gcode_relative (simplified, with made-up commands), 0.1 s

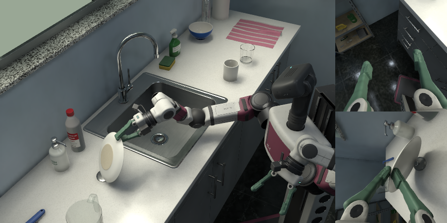R 716 -143 1093, 93 13 -36, -35 -5 -93, 3. L 301 296 1117, 61 23 -76, 45 -89 9, 100. Camera 780 992 2163, -17 -75 -64, -97 25 -3

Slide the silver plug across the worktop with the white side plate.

T1 G91 G1 X-11.2 Y-1.0 Z2.6 A-0.3 B2.3 C0.0 S0.0
